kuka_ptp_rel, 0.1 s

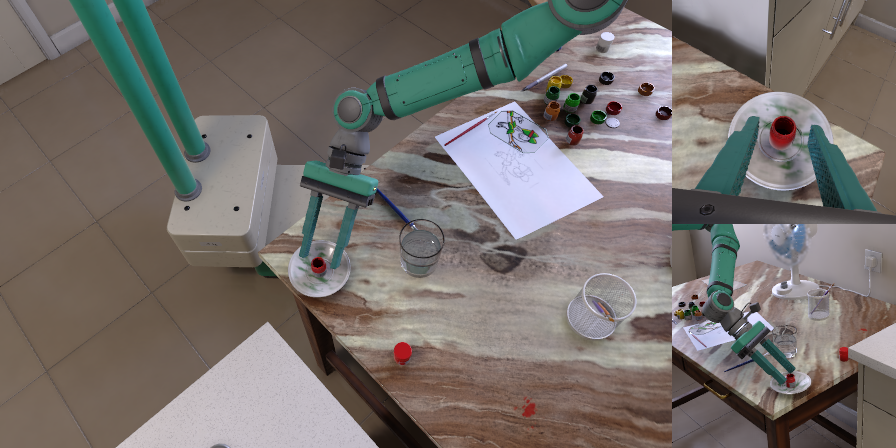R joints 30 85 136 136 4 -56 84, 13 -475 45, -26 -69 -67, -94 35 0, 52. Camera 137 -945 944, -9 51 -85, 100 6 -7

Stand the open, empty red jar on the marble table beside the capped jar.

PTP_REL {A1 0.31, A2 -0.35, A3 -0.04, A4 -0.76, A5 0.01, A6 0.29, A7 0.00}
